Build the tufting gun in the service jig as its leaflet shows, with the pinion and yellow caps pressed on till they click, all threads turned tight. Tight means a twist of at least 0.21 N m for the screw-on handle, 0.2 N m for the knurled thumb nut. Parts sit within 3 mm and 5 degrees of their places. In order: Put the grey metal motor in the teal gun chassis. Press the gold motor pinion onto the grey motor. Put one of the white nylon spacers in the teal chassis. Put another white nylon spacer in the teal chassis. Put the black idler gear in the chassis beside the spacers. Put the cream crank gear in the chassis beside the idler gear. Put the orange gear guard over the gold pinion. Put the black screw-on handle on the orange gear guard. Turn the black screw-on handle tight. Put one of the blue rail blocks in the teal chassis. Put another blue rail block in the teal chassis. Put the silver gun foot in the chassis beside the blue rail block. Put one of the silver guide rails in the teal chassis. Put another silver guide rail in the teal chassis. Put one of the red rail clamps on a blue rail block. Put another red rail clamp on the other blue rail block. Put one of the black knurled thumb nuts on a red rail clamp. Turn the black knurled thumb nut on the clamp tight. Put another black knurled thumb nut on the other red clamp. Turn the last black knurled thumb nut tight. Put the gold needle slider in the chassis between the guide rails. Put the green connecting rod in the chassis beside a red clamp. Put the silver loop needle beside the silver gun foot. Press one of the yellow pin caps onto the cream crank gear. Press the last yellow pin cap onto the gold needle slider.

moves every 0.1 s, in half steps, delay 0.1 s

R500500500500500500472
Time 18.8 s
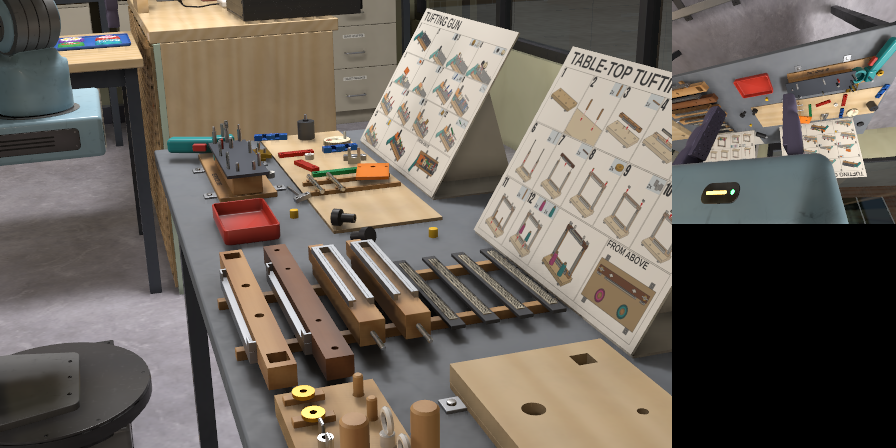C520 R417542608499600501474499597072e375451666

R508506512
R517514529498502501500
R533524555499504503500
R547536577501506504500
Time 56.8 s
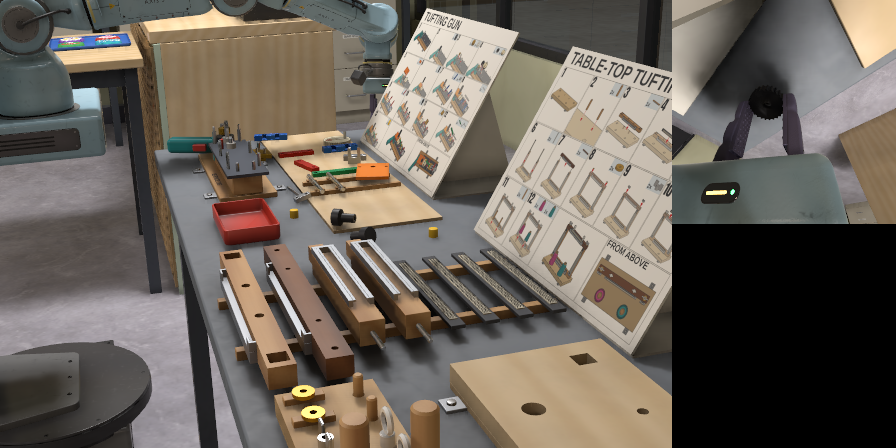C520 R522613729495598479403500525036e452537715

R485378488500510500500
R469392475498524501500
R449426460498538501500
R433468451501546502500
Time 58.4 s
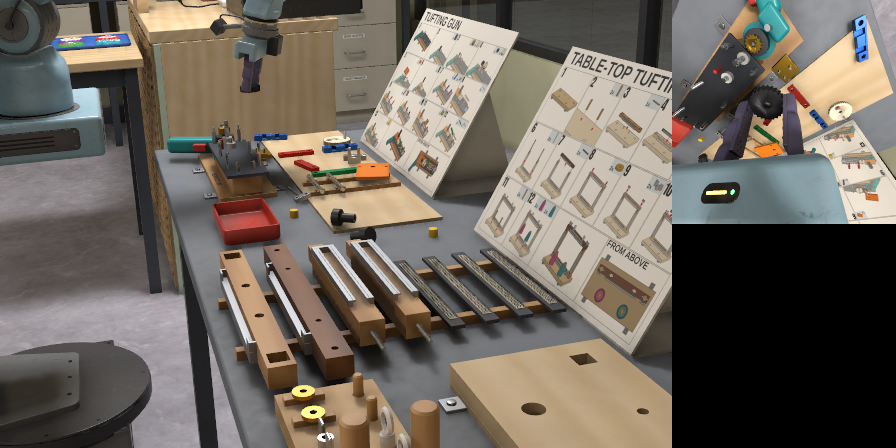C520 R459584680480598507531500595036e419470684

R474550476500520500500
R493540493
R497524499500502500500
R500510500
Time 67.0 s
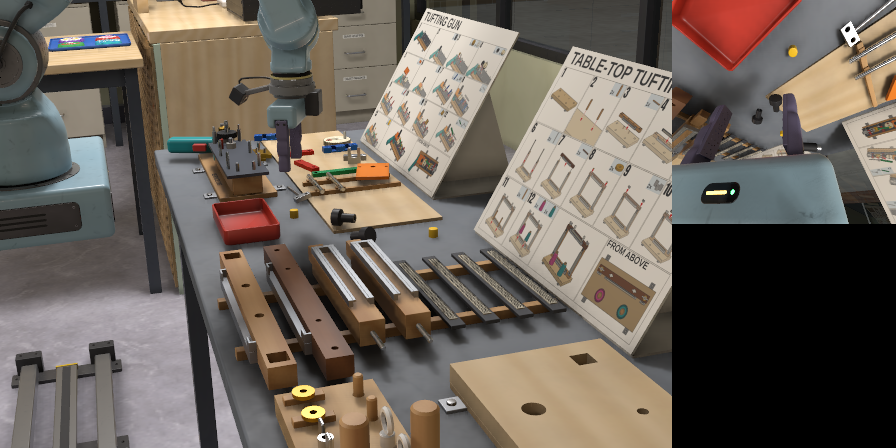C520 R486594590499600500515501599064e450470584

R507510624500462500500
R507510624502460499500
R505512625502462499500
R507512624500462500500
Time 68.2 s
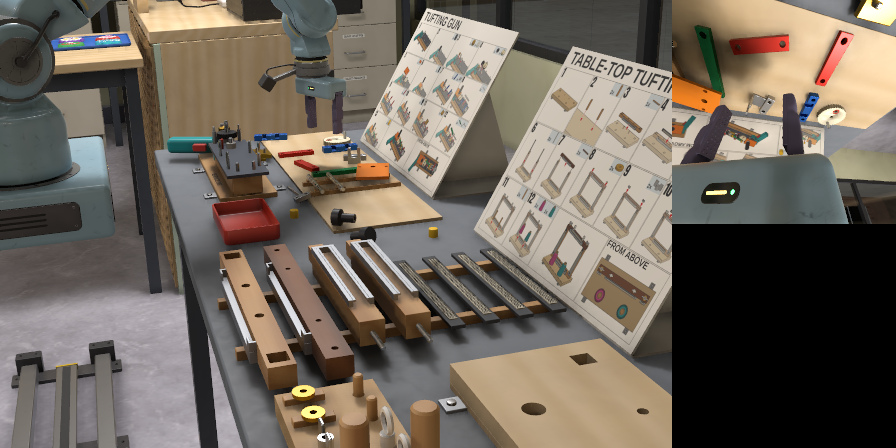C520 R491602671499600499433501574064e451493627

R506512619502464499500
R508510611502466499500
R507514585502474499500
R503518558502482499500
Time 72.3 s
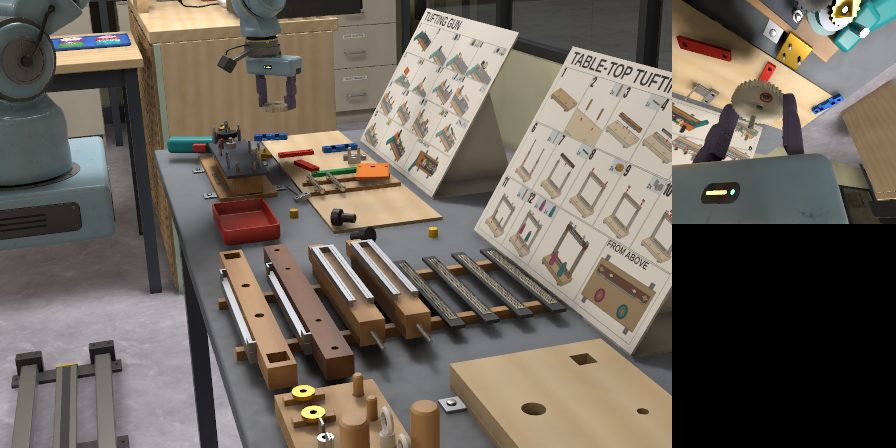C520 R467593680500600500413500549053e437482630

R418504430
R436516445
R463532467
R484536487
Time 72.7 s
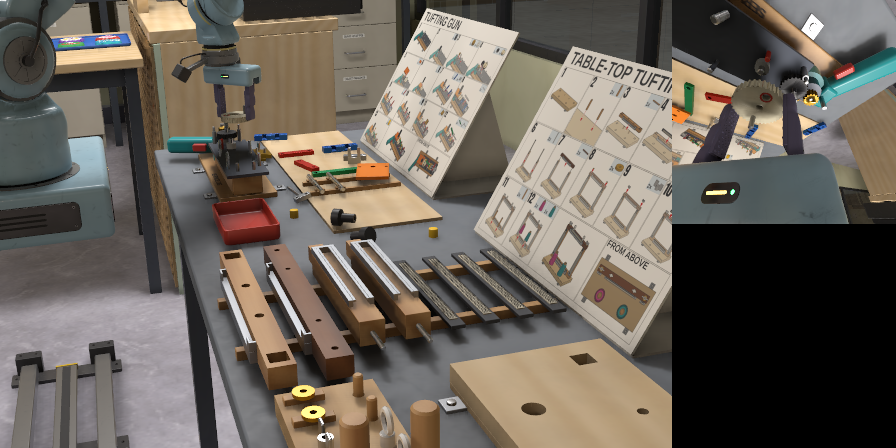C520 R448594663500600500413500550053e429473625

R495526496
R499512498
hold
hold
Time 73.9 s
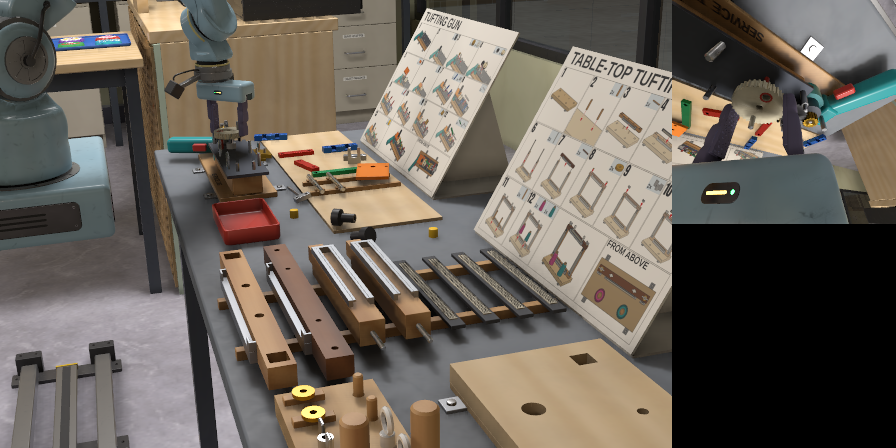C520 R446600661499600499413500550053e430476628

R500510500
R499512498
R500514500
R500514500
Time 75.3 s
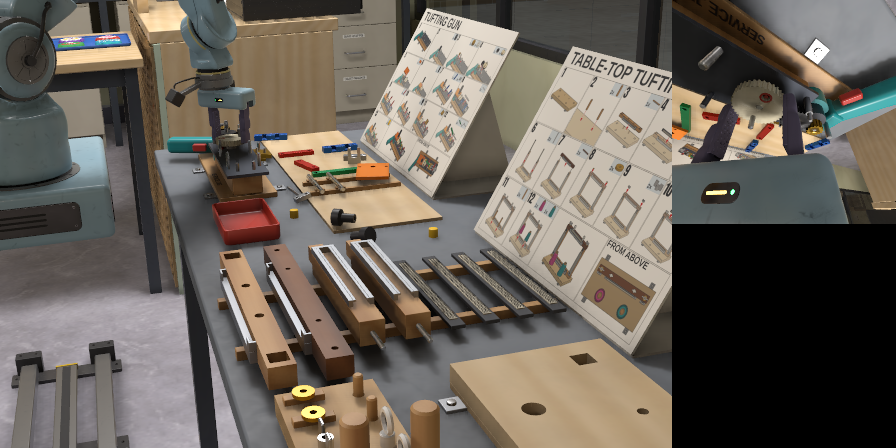C520 R446604661501600499414501550058e430478631

hold
R500492500
R498472501501500502500
R508456497501498502507
R533454487500492500500
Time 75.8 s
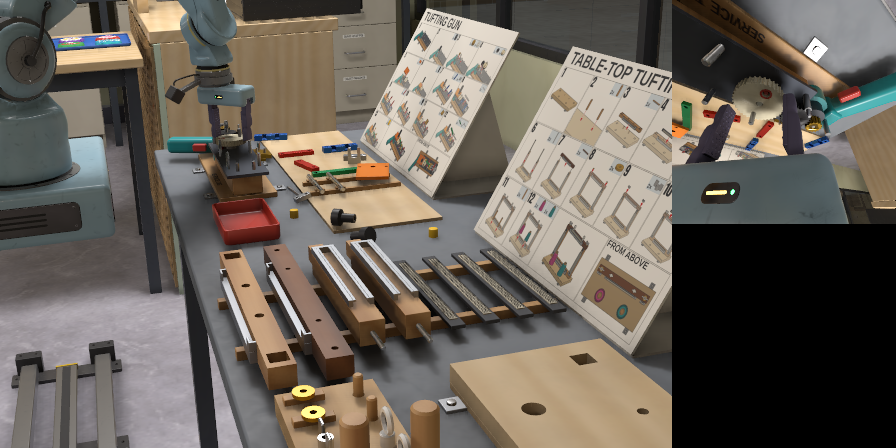C520 R446601661500600500414501550059e430477629

R560468478498486501500
R591492467498480501500
R612514458500476500500
R619522455500476500500
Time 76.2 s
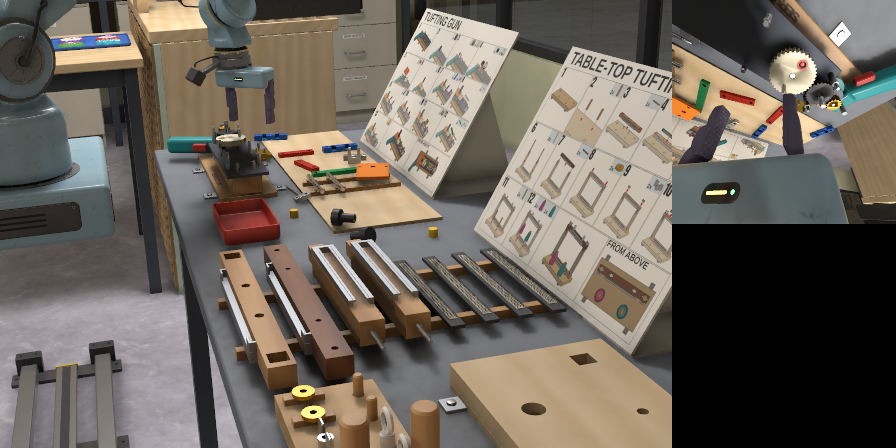C520 R458595656500600499409500542066e436474620

R619522455500474500500
R619522455500474500500
R615520456500476500500
R612520455500476500500
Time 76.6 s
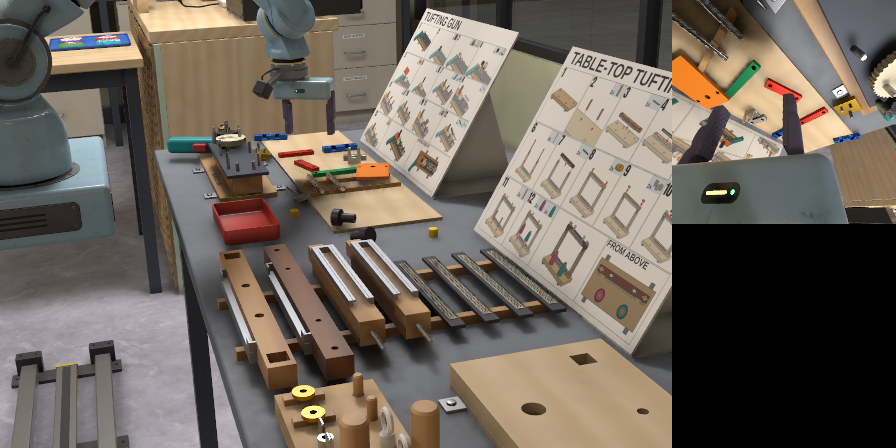C520 R485599647499600499403500523066e453483610

R603520459502478499500
R576522470502484499500
R548522482499490498500
R523520494
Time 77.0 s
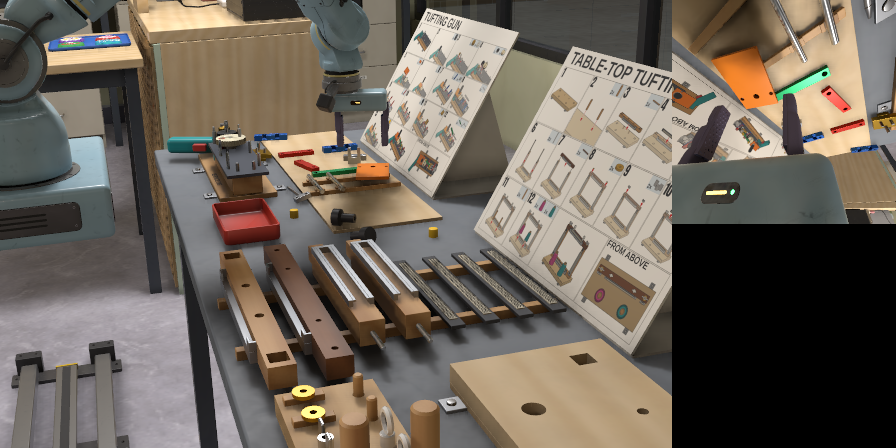C520 R506604638499600500400499507066e466493601

R506514498
R500508500
hold
hold
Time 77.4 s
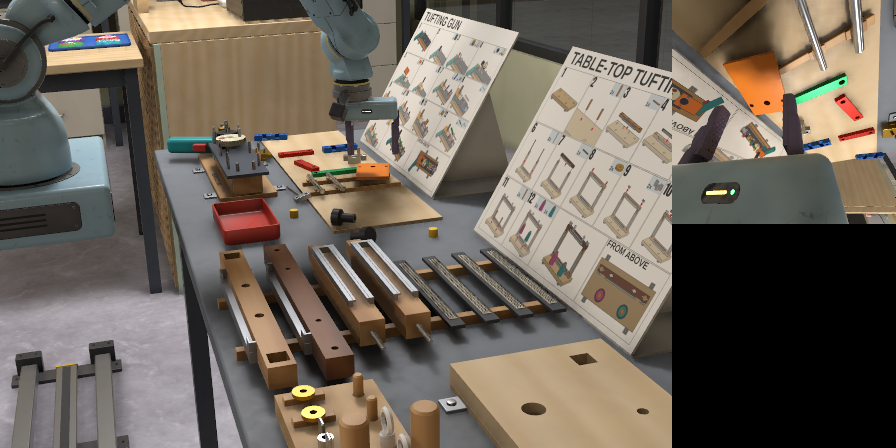C520 R509607638500600499400500505066e468496601

hold
hold
R500500500500498500500
hold
hold
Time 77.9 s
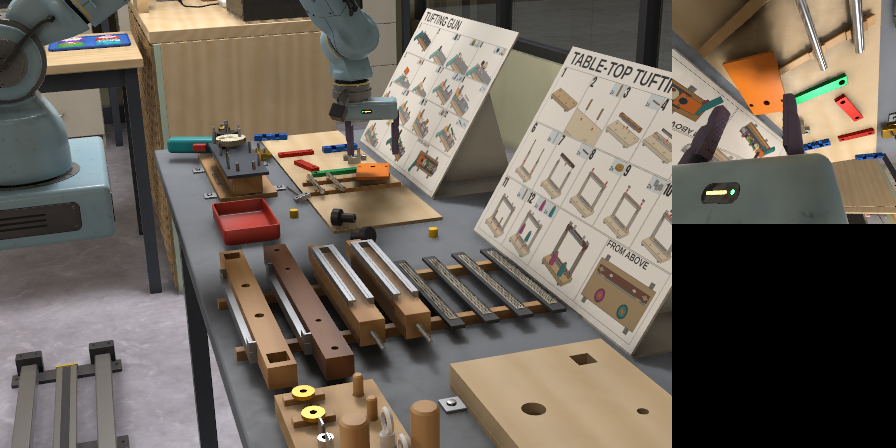C520 R509607638500600499400500505066e468496601

R501518512501500502500
R500536522
R501546519
R501540509500500500484
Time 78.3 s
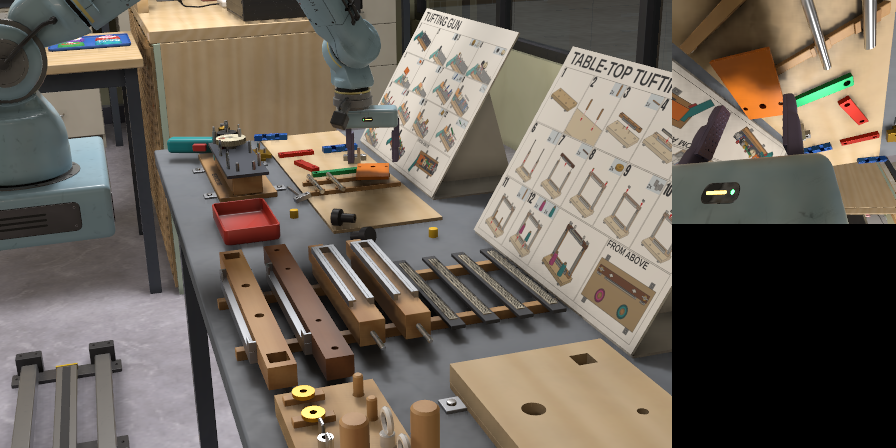C520 R509612640499600499400499505066e469499603

R502524503
R504508502
hold
hold
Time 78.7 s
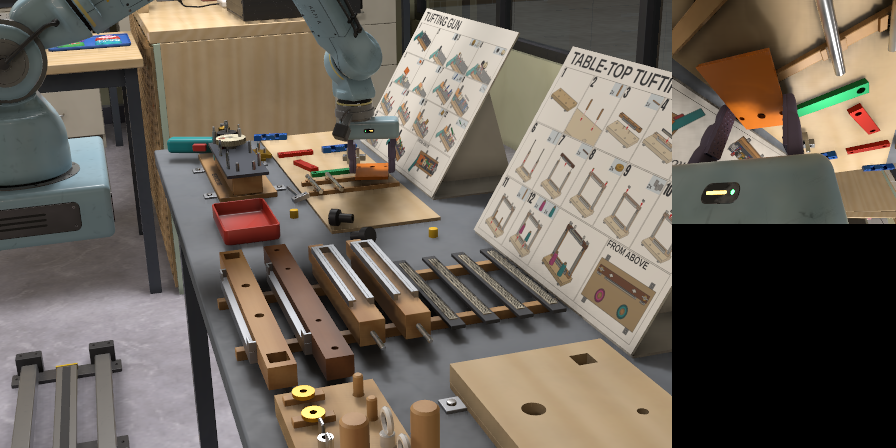C520 R510617641499600499400499505057e471504605

hold
R500478500500502500490
R497456502500506500500
R482444510500524500500
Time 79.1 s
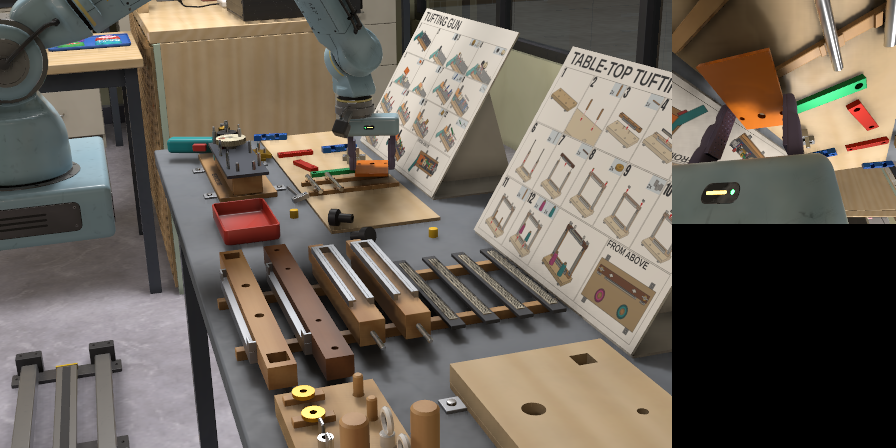C520 R510613641499600499400499506057e470503605

R467448520500546500500
R458462526500562500500
R453476530500570500500
R453484530500572500500
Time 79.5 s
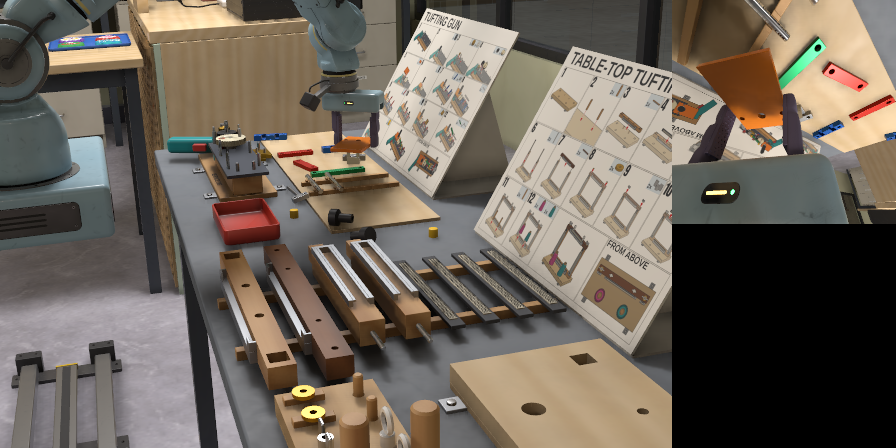C520 R502604646499600500409500542057e463493608

R451484531500574500500
R451484531500572500500
R450484529501574502500
R450482529500574500500
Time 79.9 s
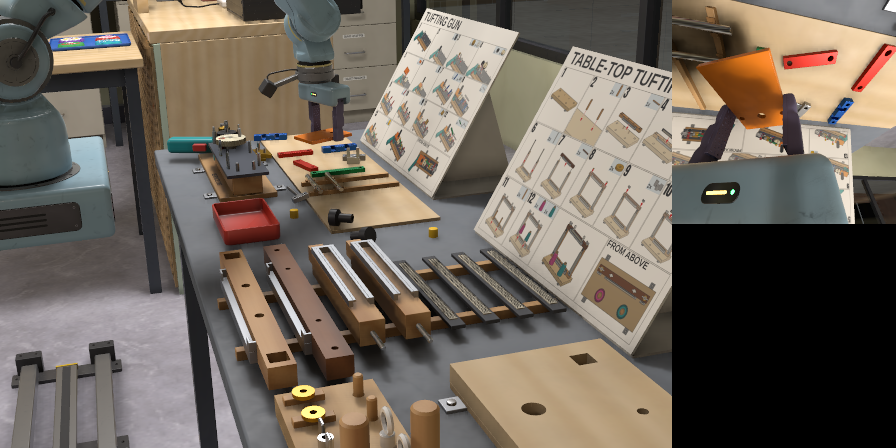C520 R491600652500600500445500584057e453487617

R451484531500574500500
R449484532500572500500
R450484529500574500500
R448484530500574500500
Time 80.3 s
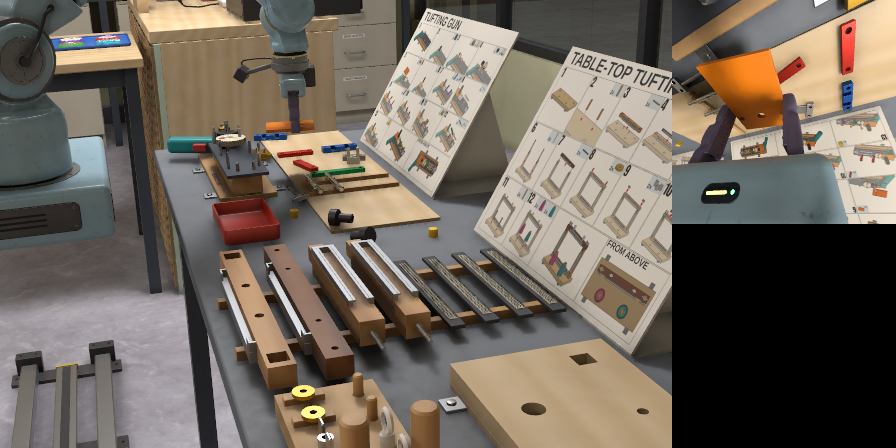C520 R481597659501600500499500600057e441483626

R449484532501574502500
R450482529501574502500
R450482529498574501500
R450484529498572501500
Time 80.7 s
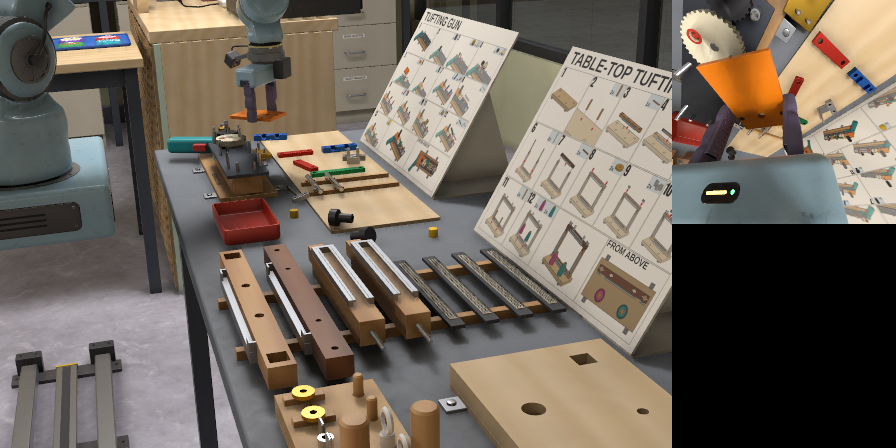C520 R471593664500600500547500589057e428480633

R448486530500574500500
R451488528500572500500
R456492528499564503500
R467510520501548502500
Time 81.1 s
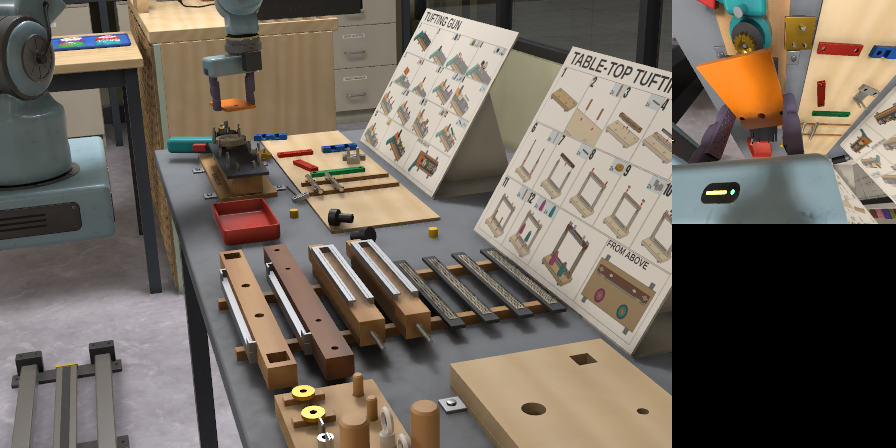C520 R459590671500600499589500545057e414479640

R481528511500530500500
R492530506500516500500
R497520502
R500510500
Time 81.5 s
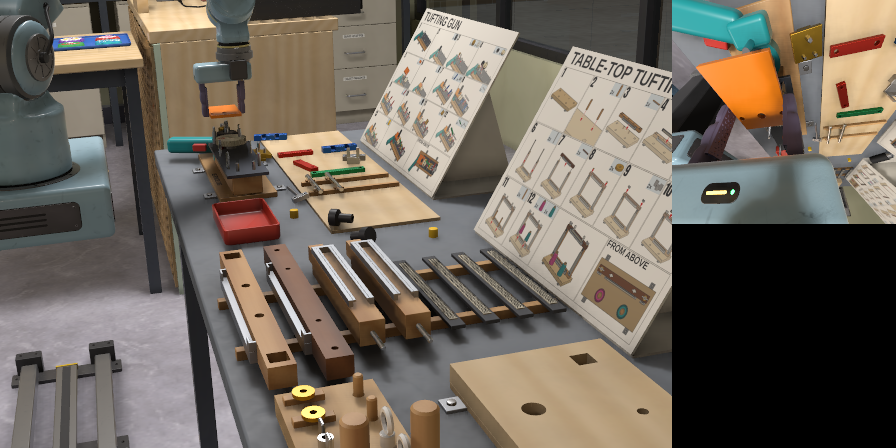C520 R455595674500600499597500526057e410482645

hold
hold
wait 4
R500502500
R501504497
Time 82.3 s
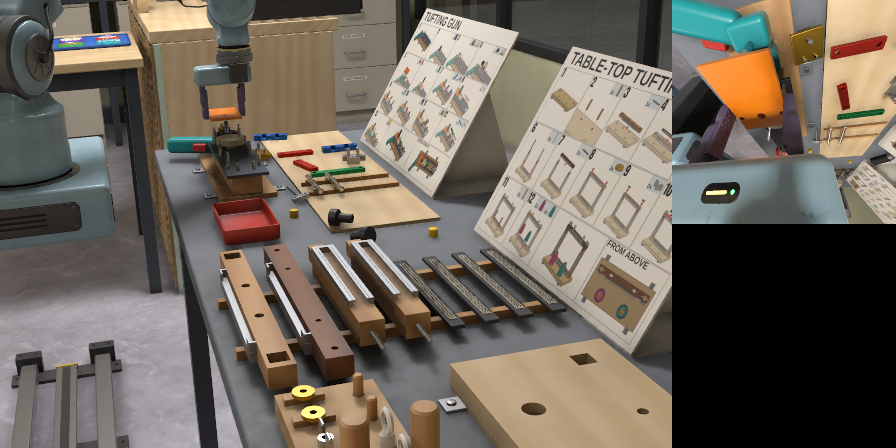C520 R455596674500600499596500526057e410483645

R501506497497500499500
R502510499
R500512500
R500512500
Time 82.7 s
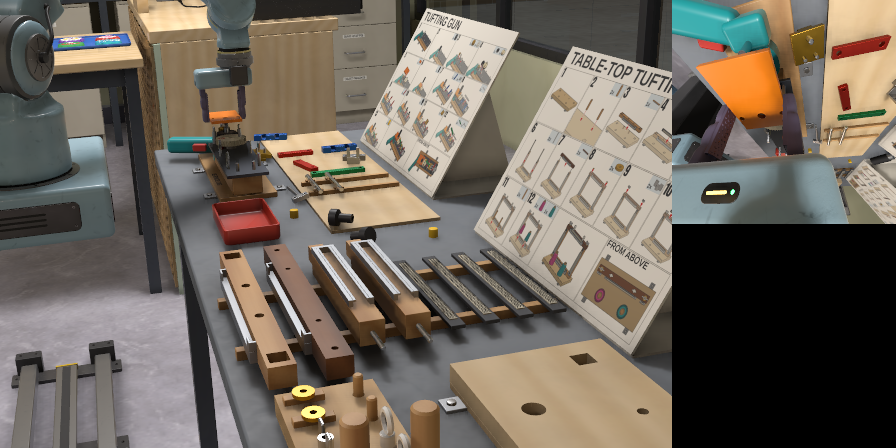C520 R455597673500600498596500526057e410484646

R500510500
R500512500
R500512500
R500510500
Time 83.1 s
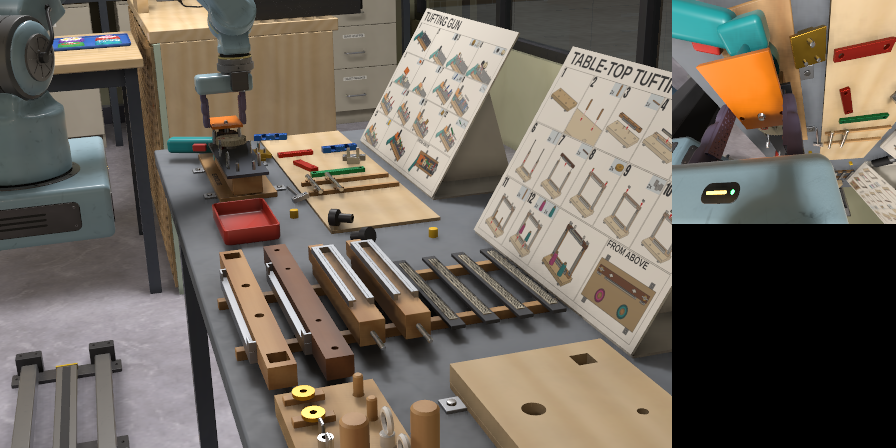C520 R455600673500600498596500526057e411485647

R500510500
R500510500
hold
R500504500500500500500
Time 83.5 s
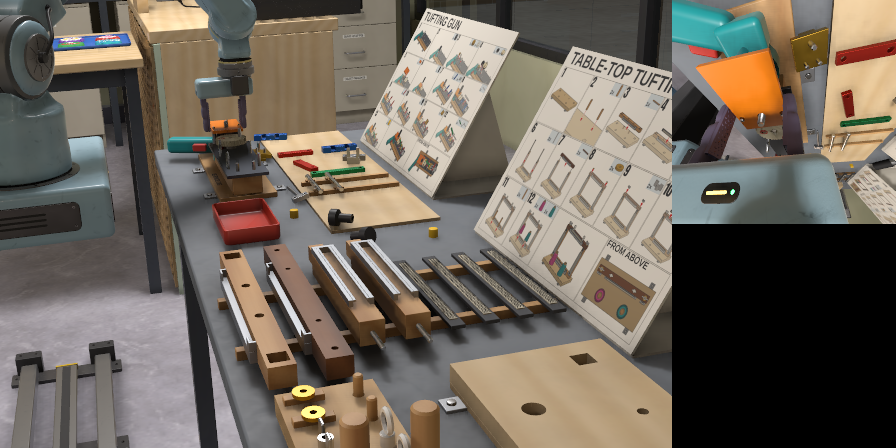C520 R455601673500600498596501526057e412486648

hold
hold
R500500500
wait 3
R500500500500500500510
R500500500500500500504
hold
hold
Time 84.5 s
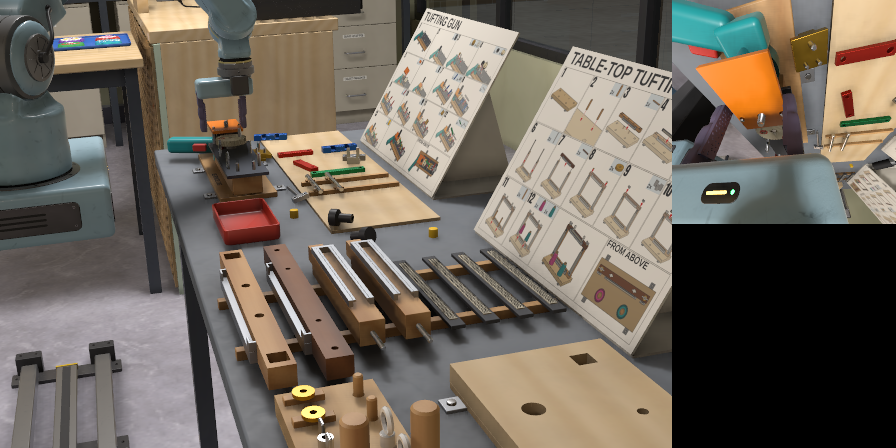C520 R455601673500600498596501526065e412486648

R500496500
R500478500
R502452499
R505416497
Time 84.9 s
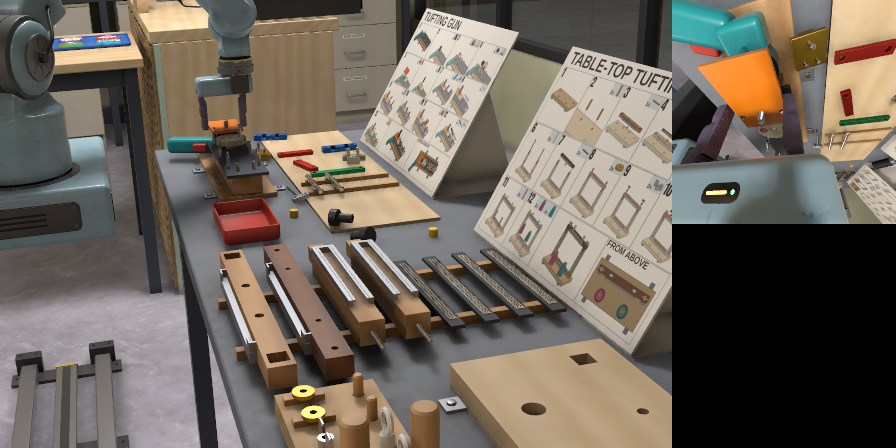C520 R455600674500600498596501526061e411485647

R513394491499502498477
R537402470499508496500
R567430445501516494500
R589464428500520493500
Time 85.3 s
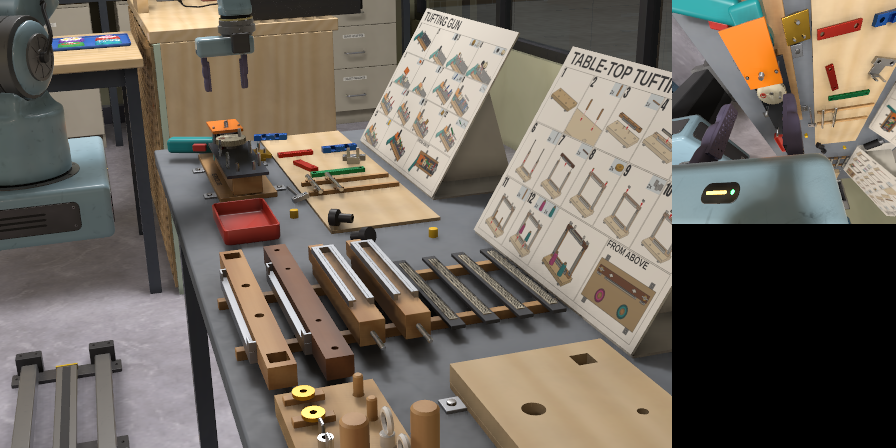C520 R459580671501600498597499524051e407475639

R597488419498522494500
R601500417497522492500
R601502417499522491500
R598500416499522491500
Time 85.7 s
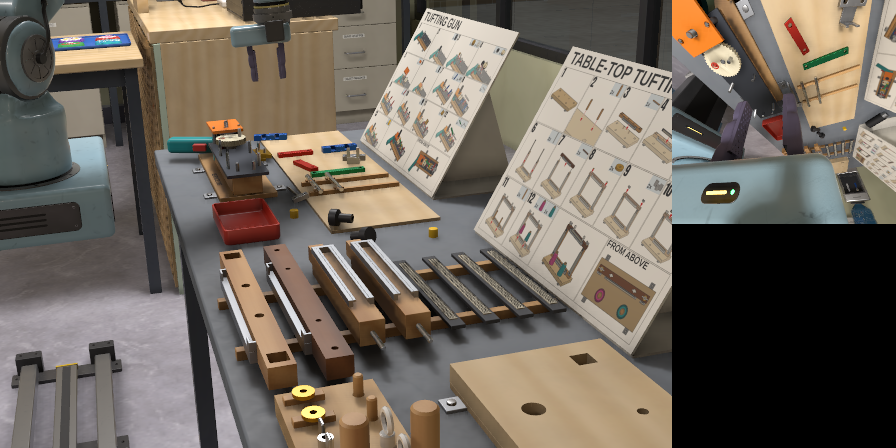C520 R480575654506600497599494508038e416473633

R601500417497522492500
R599500418497520492500
R600500415497520492500
R600500415497522492500
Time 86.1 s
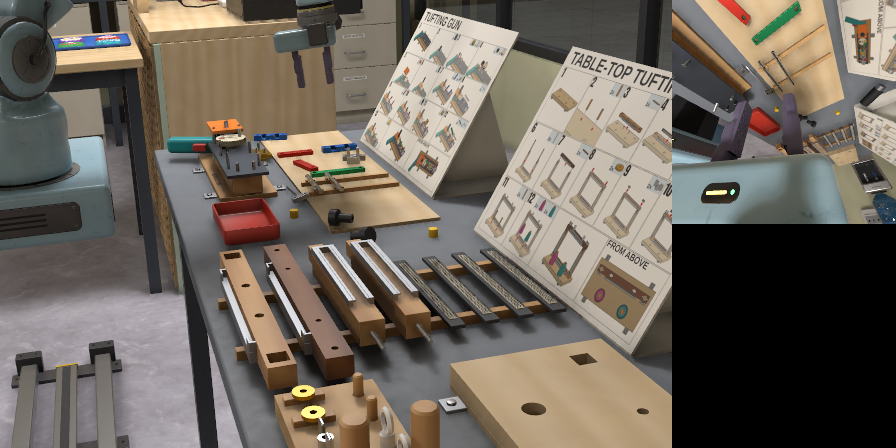C520 R501575636511599494599488492038e429477630

R601500417496522491500
R601500417496522491500
R596500418497522492500
R598500416497520492500
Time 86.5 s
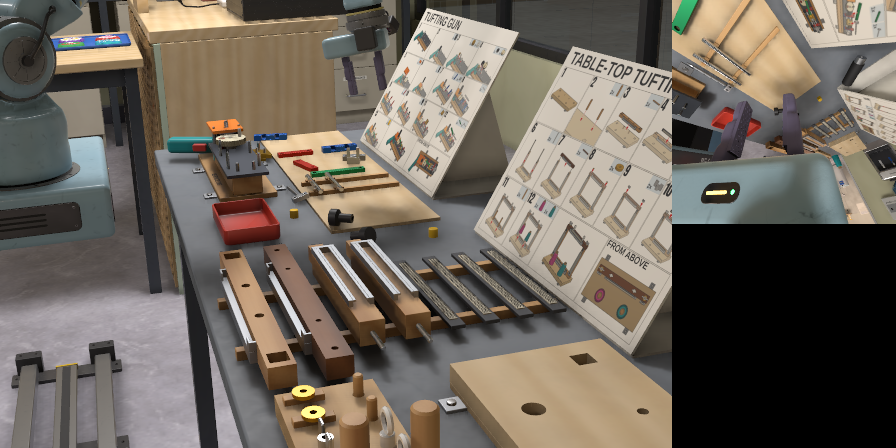C520 R523575618516598490596482477038e444485626

R598500416494520492500
R596500418494522492500
R596500418495522493500
R598502416495520493500
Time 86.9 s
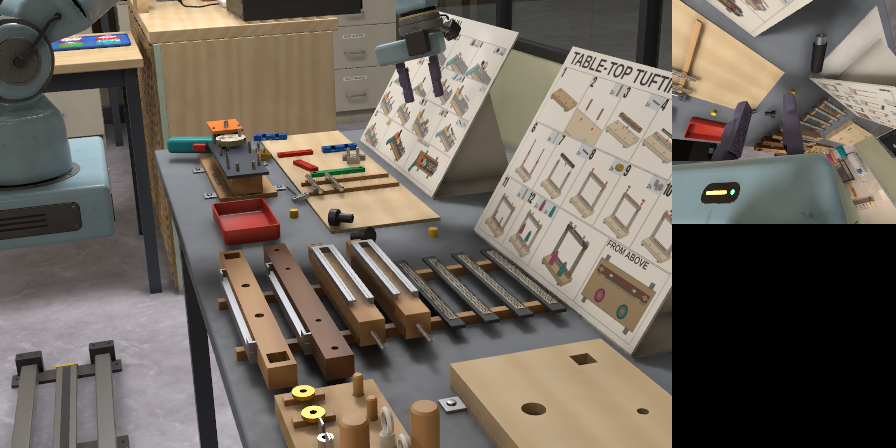C520 R545575600519597483589476462038e460496618

R597512419495520493500
R582542432495516493500
R565578446497512495500
R536604471498508497500
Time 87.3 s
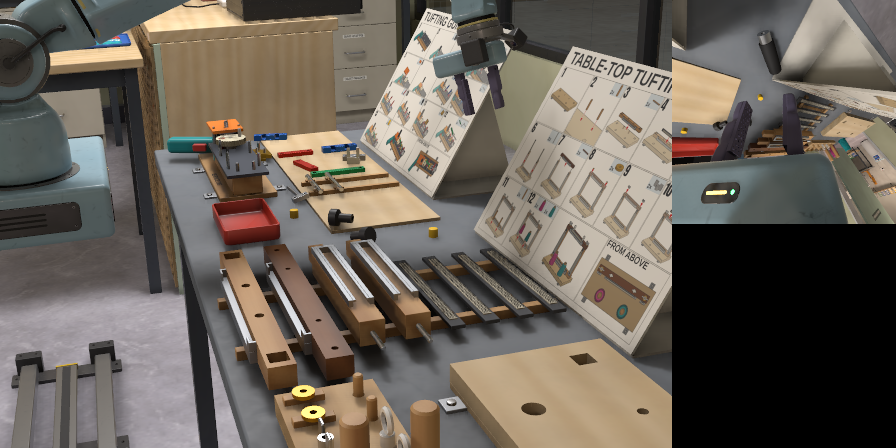C520 R563577584520595478582472451038e476514605

R513614491
R502594503
R499572503
R498546501
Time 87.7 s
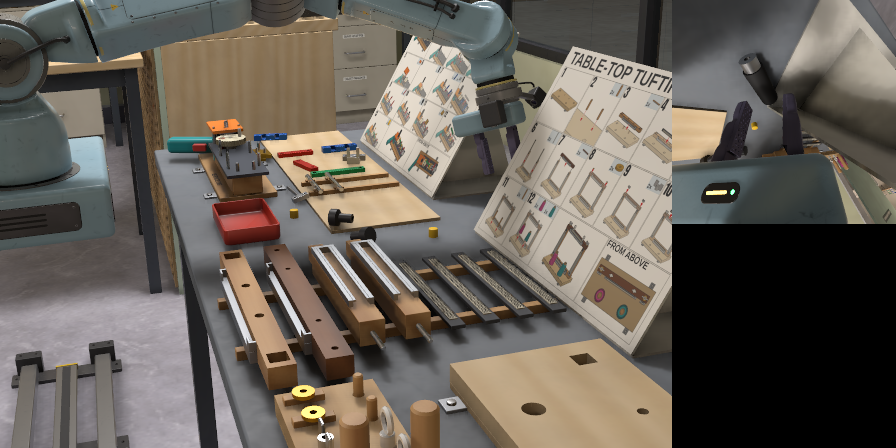C520 R570601579520595475580470448038e482531601

R498526501
hold
R501504502
R501500502
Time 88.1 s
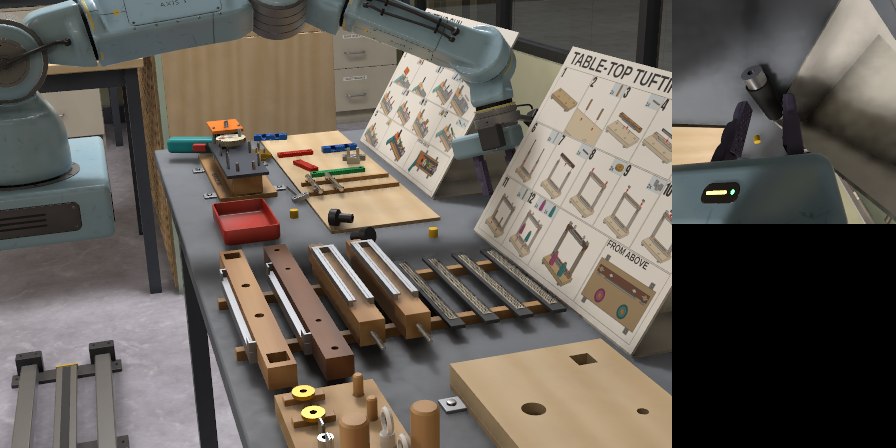C520 R569608579520595475580469448038e482535601

hold
hold
hold
hold
R492510488500494500500
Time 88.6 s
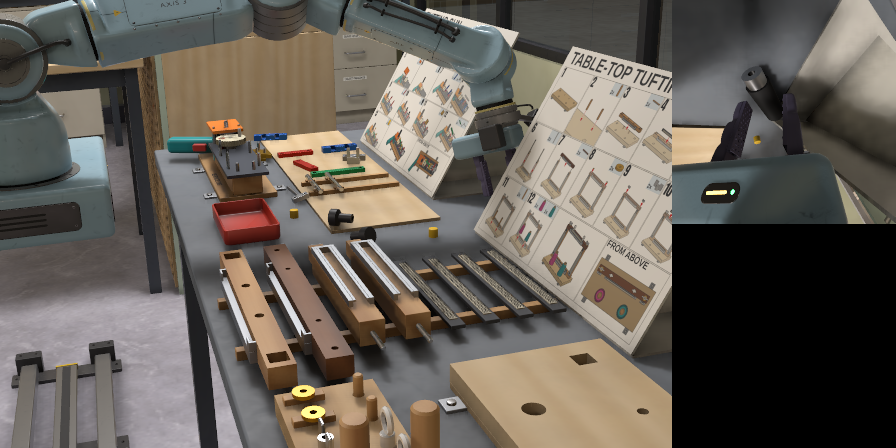C520 R570608579520595475580469448038e482535601

R484522480499488498500
R487532485499490498500
R494534495500496500484
R497524499
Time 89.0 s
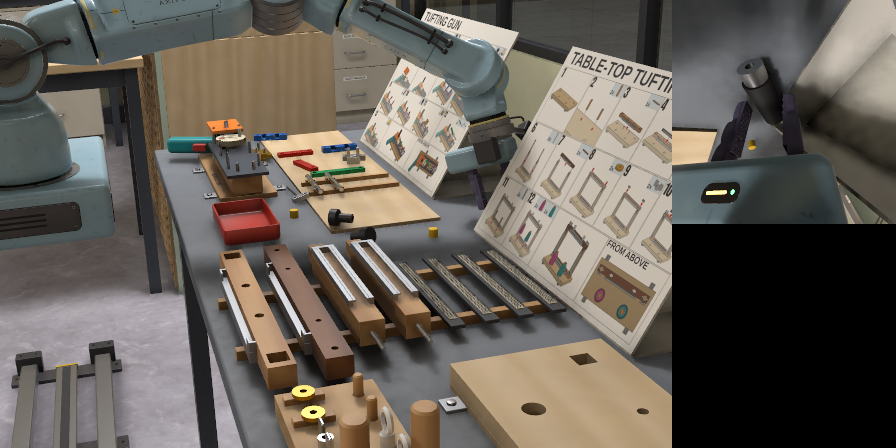C520 R567613576522595476583469453038e482533602

R497508502
hold
R498502501
hold
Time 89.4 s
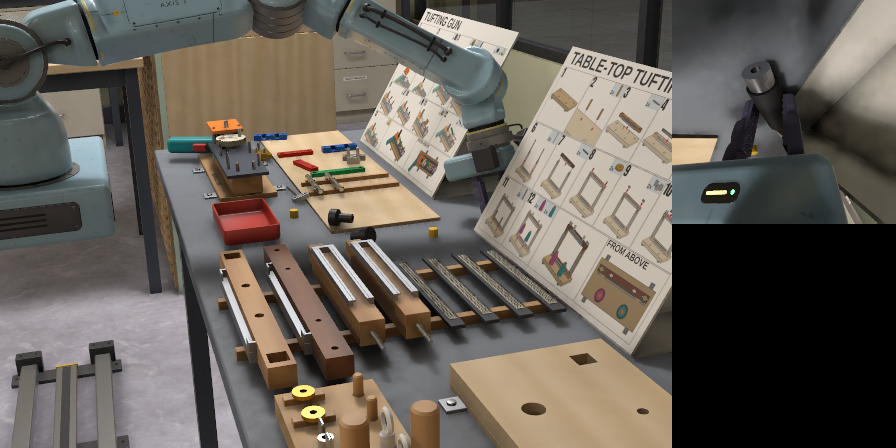C520 R567615576522595476582469453028e482534602

R500502500500500500490
hold
hold
hold
hold
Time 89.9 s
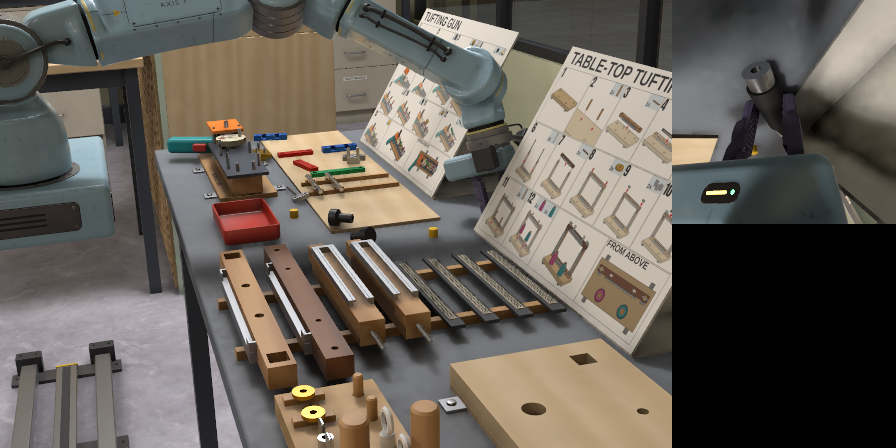C520 R567615576522595476582469453028e482534602

R500478500
R500448500
R500410500
R497388502
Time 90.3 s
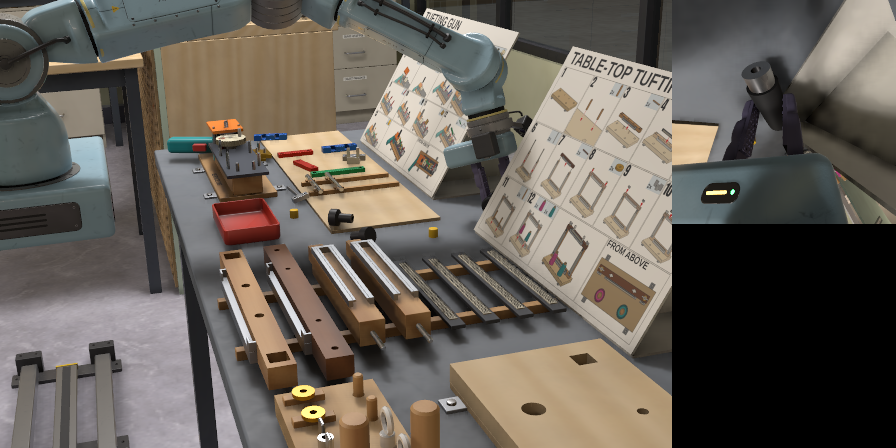C520 R567608576522595476583469453028e481531602

R482384512498506501500
R461394524498514501500
R433428548500522500500
R409464562500528500500
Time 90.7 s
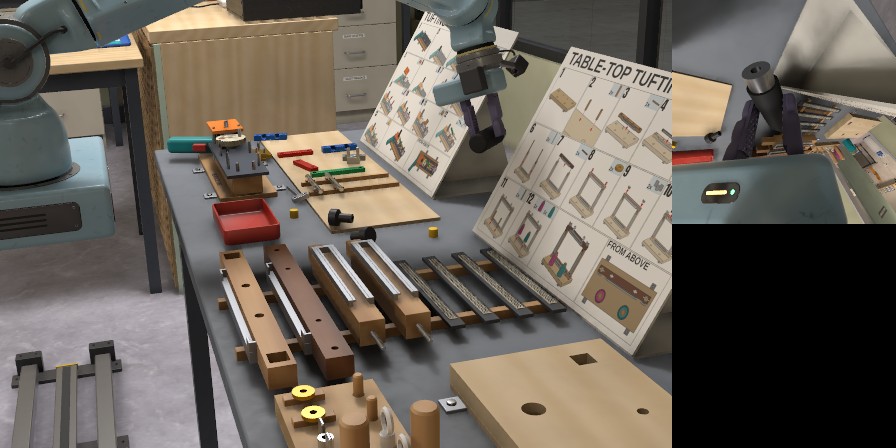C520 R561584580521594475579469448028e475515607

R397486573498532501500
R395496574499534503500
R394504572501536502500
R398512570500534500500
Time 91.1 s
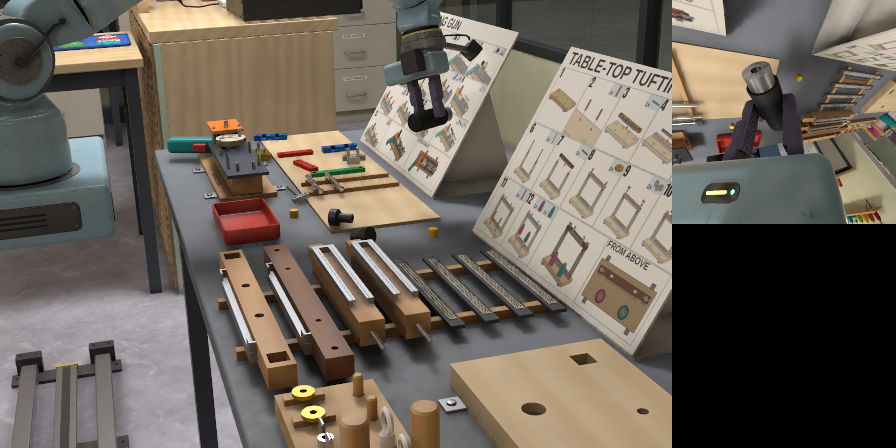C520 R539581595514595471565469430028e460503625

R412544560500528500500
R435580547500522500500
R464608525
R487614509500504500500
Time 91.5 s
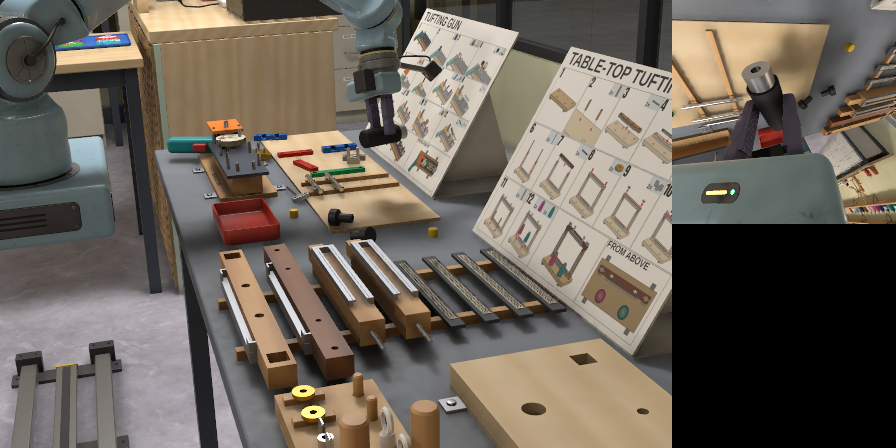C520 R522593606509594468550468420028e448505639

R498596501
R500566500501500502500
R498532501
hold
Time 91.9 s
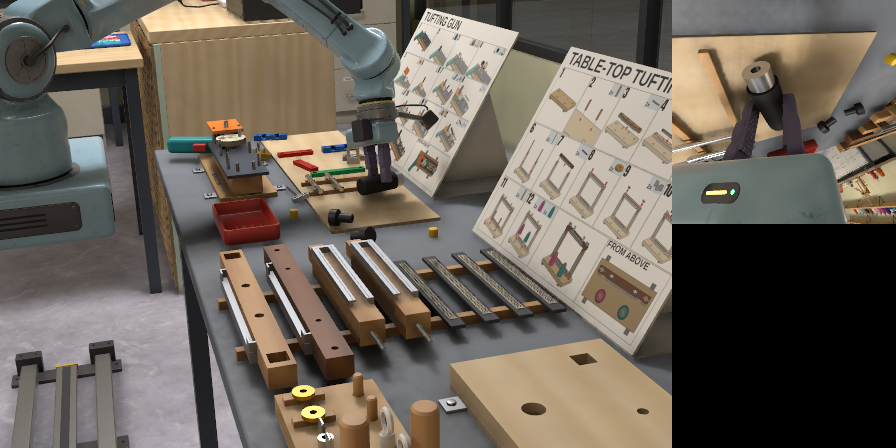C520 R521612607508595468550469419028e452518642

hold
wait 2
R500504500
R500508500
R500512500
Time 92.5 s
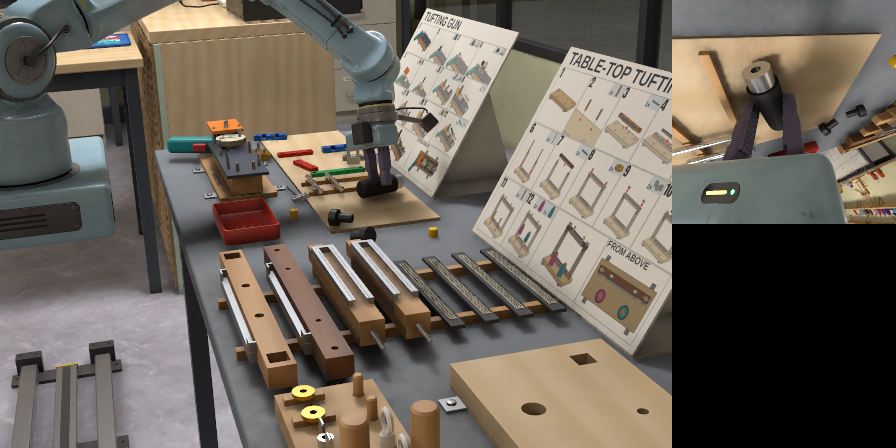C520 R521612607508595469550469419028e453519642

R500510500
R500500500
hold
hold
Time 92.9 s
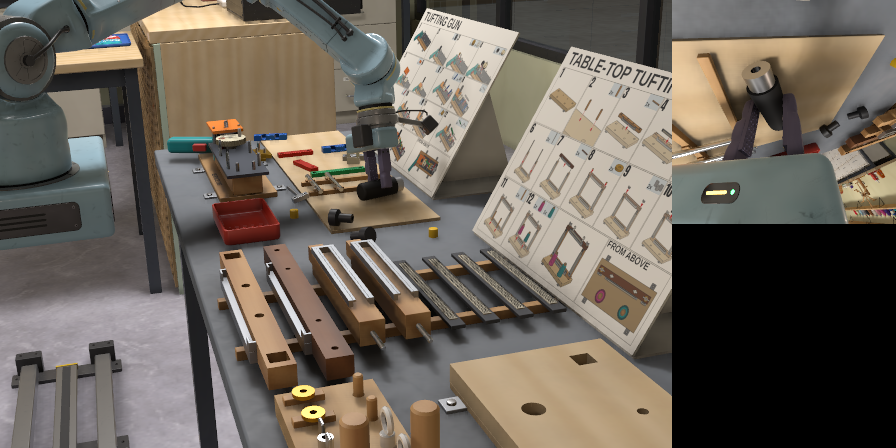C520 R521613607508595469550469419028e453519642

hold
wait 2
R500500500500500500510
R500500500500500500509
hold
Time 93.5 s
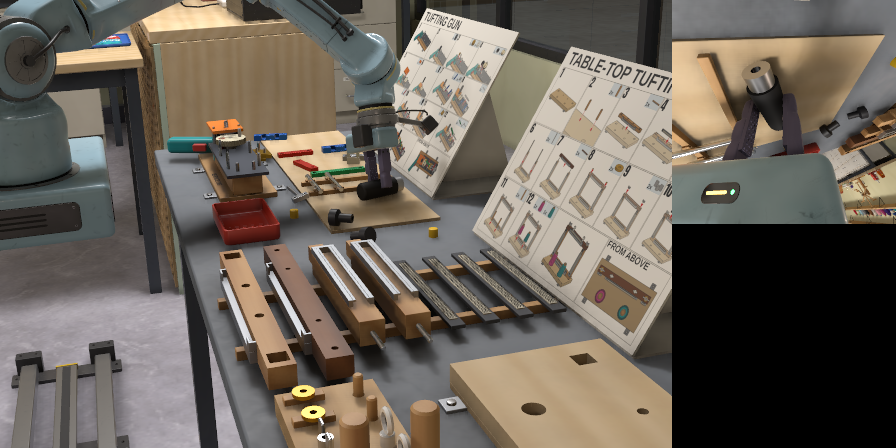C520 R521613607508595469550469419028e453519642

hold
R502494499
R502478496
R502462496500494500500
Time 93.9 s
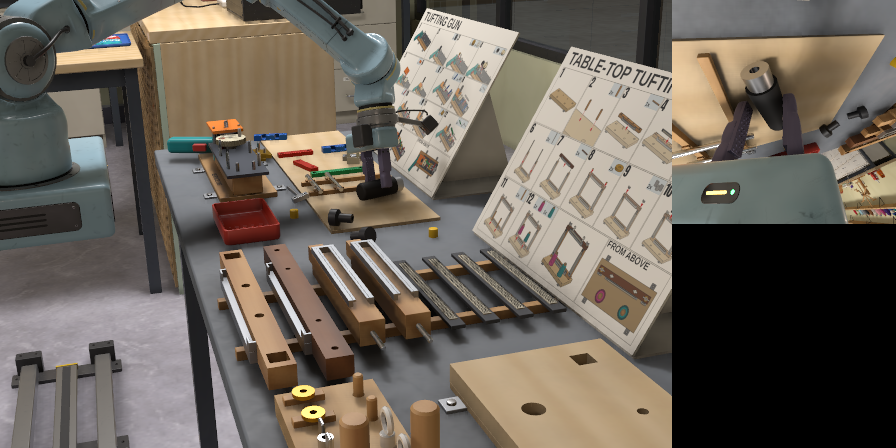C520 R521613607508595469550469419037e453519642

R500460500501478502500
R498468504502458503500
R495484503503442505500
R493494505503430505500
